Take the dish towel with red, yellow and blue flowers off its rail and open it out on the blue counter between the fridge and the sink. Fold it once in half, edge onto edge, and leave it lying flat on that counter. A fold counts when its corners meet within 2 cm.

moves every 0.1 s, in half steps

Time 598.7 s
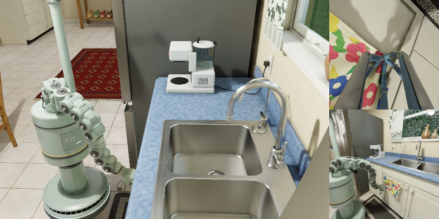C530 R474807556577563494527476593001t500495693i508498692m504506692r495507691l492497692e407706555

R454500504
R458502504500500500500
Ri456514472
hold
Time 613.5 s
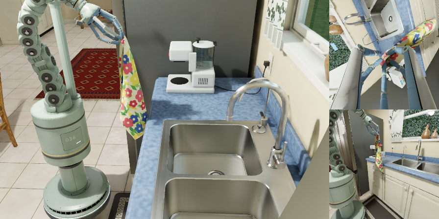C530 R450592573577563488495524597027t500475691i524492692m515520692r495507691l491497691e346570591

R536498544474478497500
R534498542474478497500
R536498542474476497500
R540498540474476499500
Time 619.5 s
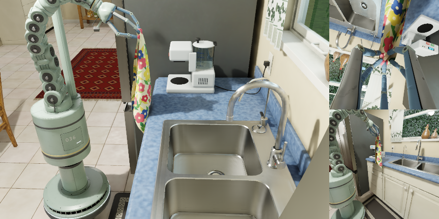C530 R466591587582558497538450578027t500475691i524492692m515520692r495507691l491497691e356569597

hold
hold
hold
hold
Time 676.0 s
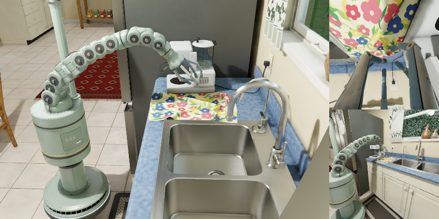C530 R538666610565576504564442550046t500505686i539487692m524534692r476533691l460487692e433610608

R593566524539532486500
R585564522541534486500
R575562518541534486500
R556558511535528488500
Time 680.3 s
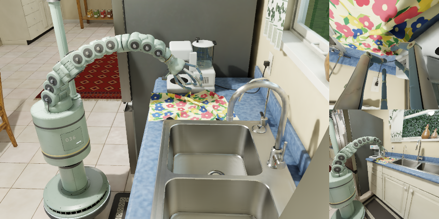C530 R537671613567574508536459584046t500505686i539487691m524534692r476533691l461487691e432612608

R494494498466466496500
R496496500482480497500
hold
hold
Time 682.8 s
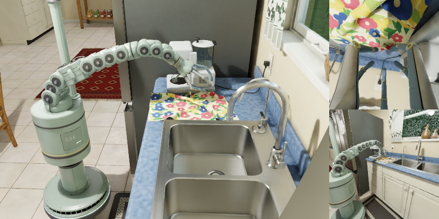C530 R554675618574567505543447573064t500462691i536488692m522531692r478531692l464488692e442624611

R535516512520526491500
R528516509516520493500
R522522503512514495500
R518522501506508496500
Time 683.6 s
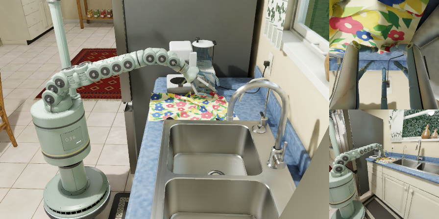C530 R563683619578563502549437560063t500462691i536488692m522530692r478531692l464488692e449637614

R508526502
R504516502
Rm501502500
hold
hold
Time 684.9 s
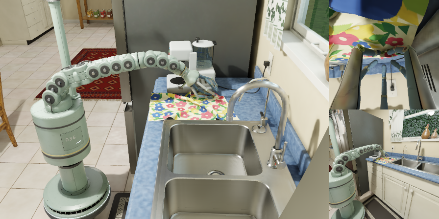C530 R562688619578563502553433551038t500475692i524492692m515521692r485520692l475492692e449638615

R498506500t500506500i495502500m497496500r503495500l505502500
R498504502t500506500i495502500m497496500r503495500l505502500
R496504502t500506500i495502500m497496500r503495500l505502500
R496504502t500506500i495502500m497496500r503495500l505502500
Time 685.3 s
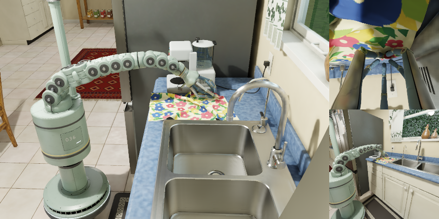C530 R562689619578563502553433551024t500483692i518494692m512516692r490514692l482494692e448637615

Rt500506500i495502500m497496500r503495500l505502500
R496504502t500506500i495502500m497496500r503495500l505502500
R496504502t500506500i495502500m497496500r503495500l505502500
R496504502t500506500i494502500m497495500r504495500l505502500
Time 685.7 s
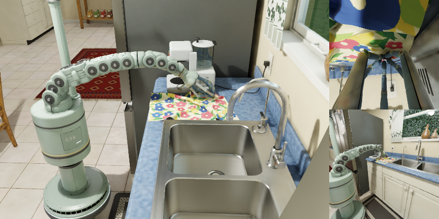C530 R561689620578563502553433551009t500491692i511496692m508511692r494508692l488496692e448636616

R498502502t500506500i494502500m497495500r504495500l505502500
R498500502t500507499i494502499m497495499r504495499l506502499
R498500502t500508499i493502499m496495499r504494499l507502499
R498500502i492503499r505494499l507502499
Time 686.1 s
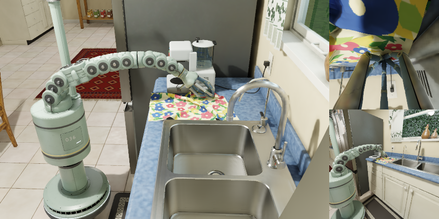C530 R560690620578563502554433551001t500495693i509497693m506508692r496505693l491497693e447635616

R498500502m496494499l508503498
Ri490503498m495494499l509503498
R498500500i490503497m495493498l510503498
Rm494492498l510503498
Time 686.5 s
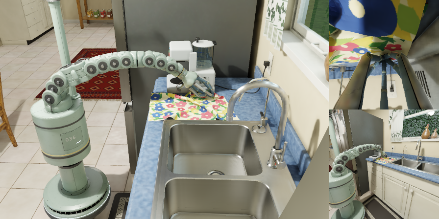C530 R560690620578563502553433551001t500495694i508497695m505507694r496505694l491497695e447634616

Rt500513494i483506492m491487493r510486493l516505493
Rt500525487i466511481m481474483r520472482l532510482
Rt500536480i452515470m472462471r528461470l546515470
Rt500537478i450516466m471460468r530459466l548516467
hold
Ri451516467m472461469r530459467l547515468
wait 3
Rt500511492i480507489m489485489r513483488l518506489
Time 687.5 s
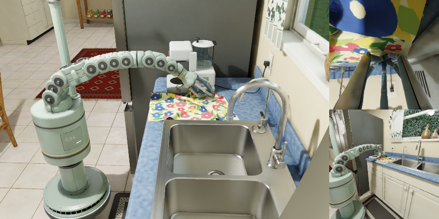C530 R560690620578563502553433551000t500498692i506498694m504505693r497504694l494498693e447634616

Rt500504495i498501497m504506499r496506499l493498499
hold
Ri495502496m504506499r496506499l493498499
Ri492503496m505506499r496506499l493498499
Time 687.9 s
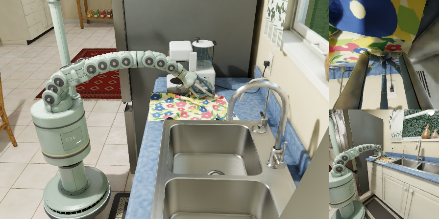C530 R560690620578563502553433551006t500498689i508497692m508511691r493510692l486495692e447634616

Ri491503495m505507500r496506499l493498499
Rm506509501r495507499l491497500
Ri491503495m505507501r494508500l492497500
Ri490503494r495507500
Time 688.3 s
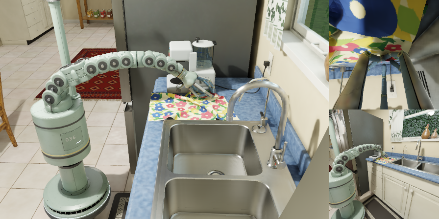C530 R560690620578563502553433551022t500498689i508497691m515521692r486519691l475492691e447634616

Ri490503495
hold
hold
R506476504
R512456509
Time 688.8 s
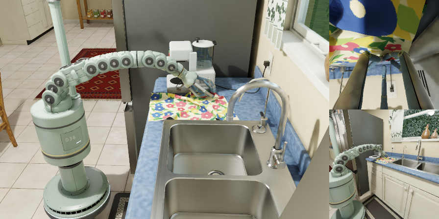C530 R560689620577563502554433551024t500499689i508497691m516522692r484522691l474492691e447634616

R510462508
R504490502
Rm502502500
Rm502503500
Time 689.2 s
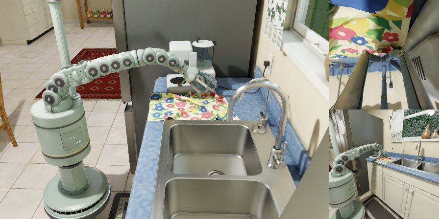C530 R562684621578563502553433551024t500499689i508497691m515521692r484522691l474492691e448635616

Rm503504499
Rt500491500i507498499m498497500r498502500l498499500
Rm495494500
Rt500490500i508497499m496494501
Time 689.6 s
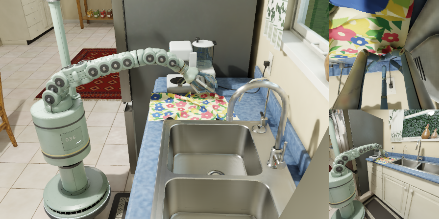C530 R562684621578563502553433551028t500492689i513496690m514519691r483524691l473491691e448635616

Rt500487502i510497501m497496501
Rt500486502i511496501m500500501
Rt500486501i512496501m501502499
Rt500486501i512496501m502502499
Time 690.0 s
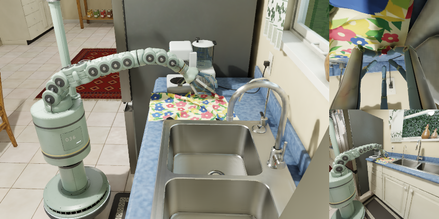C530 R562684621578563502553433551038t500475691i526492691m512516692r482524691l472491691e448635616

Rt500489501i509497501
R500500500
hold
Rt500499500
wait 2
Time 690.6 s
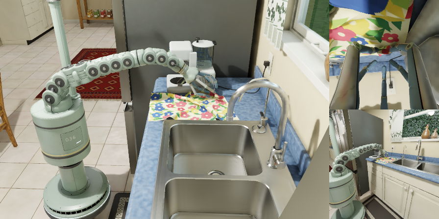C530 R562684621578563502553433551047t500463692i535489692m513518691r482524691l472491691e448635616

R494486498494488498500
R486474495488474495500
R484472495486470493500
R488480497486470493500
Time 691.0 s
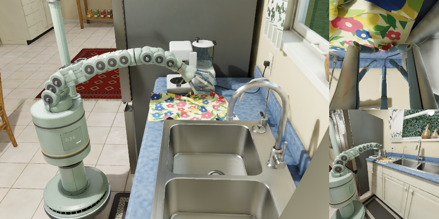C530 R559680621579561508544435563047t500463692i535489692m513518691r482524691l472491691e445631612

R486498503488476497500
R486510503492484498500
R488522509
R490526508500496500500
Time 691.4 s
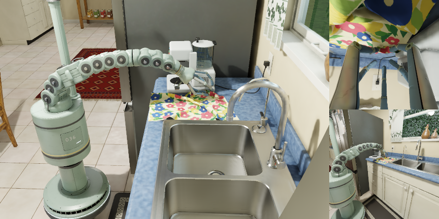C530 R556683623579560514534439572047t500463692i535489692m513518691r482524691l472491691e442630609

R496518506
R500512504m501501500
R506506506m501502501
R512504509m502503501
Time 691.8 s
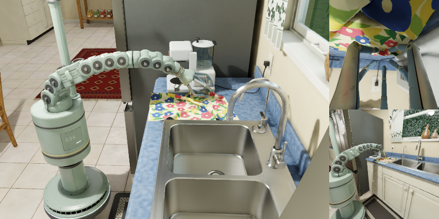C530 R557685623578560515533439571046t500463692i535489692m513518692r482524691l472491691e443632608

R520504511m503504501
R525502513m503505501
R531502513m505506500
R531500513m505507500
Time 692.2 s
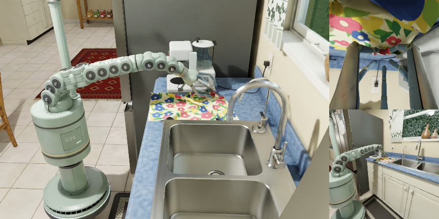C530 R562685623578560517533438571046t500463692i535489692m512517691r482524691l472491691e447638607

R523504513m506508500
Rm506509501
Rm506509501
hold
Rm505506501
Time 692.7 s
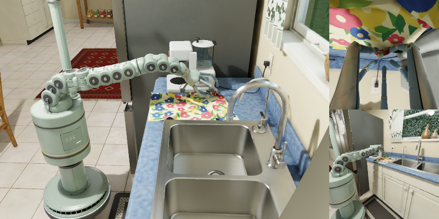C530 R564685623578560517532437571048t500463692i535489692m514519691r482524691l472491691e450645606

Rm504505502
Rm503504502
Rm502503501
Rm501502500
R500502508m501501498
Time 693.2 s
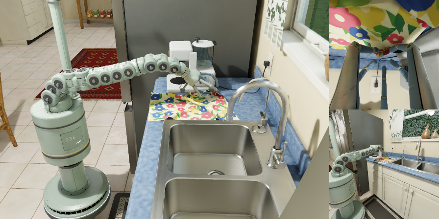C530 R564685624578560517532437571047t500463692i535489692m513518692r482524691l472491691e450645607

R500500498
R502500490496506500500m502503498
R507500488498508498500m503504499
R510500490502508496500m501502500
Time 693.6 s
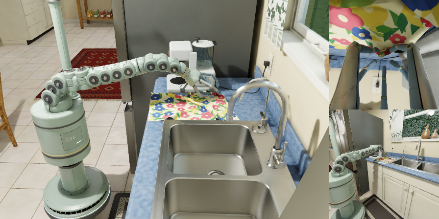C530 R564685622579559515533438571049t500463692i535489692m515520690r482524691l472491691e450644607

R518502493504506494500m499499501
R516500495504506494500
R510502498502504496500m498498501
R502498500
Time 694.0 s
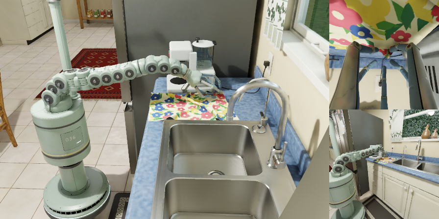C530 R567685621581556514534435568048t500463692i535489692m514519691r482524691l472491691e451646608

hold
hold
hold
hold
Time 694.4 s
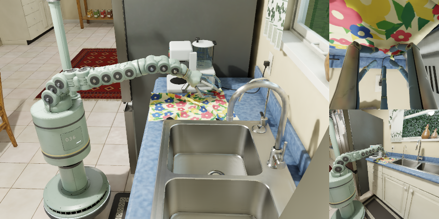C530 R567685621582556513534435568047t500463692i535489692m513519691r482524691l472491691e451646608

hold
hold
hold
hold
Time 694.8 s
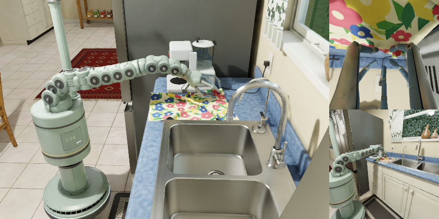C530 R567685621582556513534435568047t500463692i535489692m513519691r482524691l472491691e451646608

hold
hold
hold
hold
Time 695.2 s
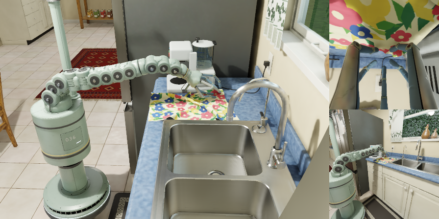C530 R567685621582556513534435568047t500463692i535489692m513519691r482524691l472491691e451646608

hold
hold
R492480492498502504500
R481460483496504508500
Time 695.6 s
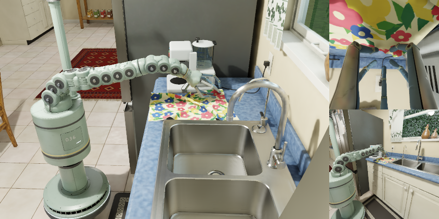C530 R567684620581557513535436568047t500463692i535489692m513519691r482524691l472491691e451645608

R473446477494504508500
R467450472492502510500
R455454470483494511500e474432493
R444456463473486511500e461418488
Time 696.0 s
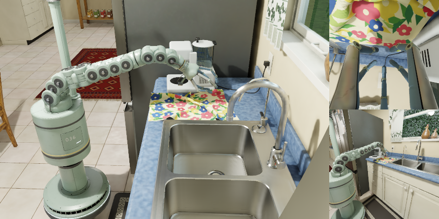C530 R560674615577563508539443573047t500463692i535489692m513519691r482524691l472491691e447633607

R426450460469482511500
R418456460467480512500
R414458460467482512500
R416464462469480513500
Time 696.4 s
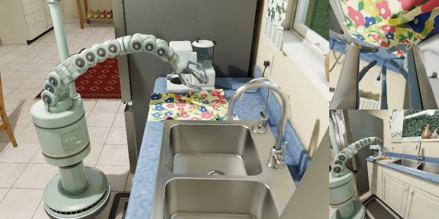C530 R543665606572569503531464588047t500463692i535489692m513518691r482524691l472491691e434612606

R422470464469476515500
R427474467469472515500
R433480469469468515500
R435480471469466515500
